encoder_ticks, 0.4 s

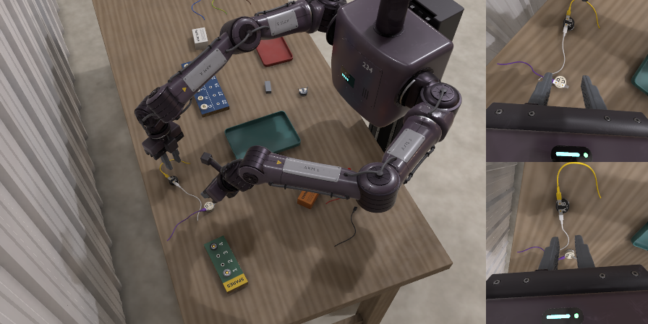R joints 104 4 -138 31 -71 58 16, 668 -172 122, -6 19 -98, -96 -27 0, 24. L joints 92 23 -95 77 -52 11 -101, 618 -35 112, 21 -53 -82, -93 -36 0, 44. Torso joints 710. Base. Camera 911 702 1380, -27 -50 -82, -84 54 -4
3226,2091,473,2403,1243,2707,2226,24,3093,2314,967,2923,1456,2167,896,44,710,0,0,2048

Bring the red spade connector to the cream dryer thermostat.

3223,2093,470,2401,1247,2709,2225,24,3093,2305,965,2911,1456,2170,894,44,710,-58,88,2073
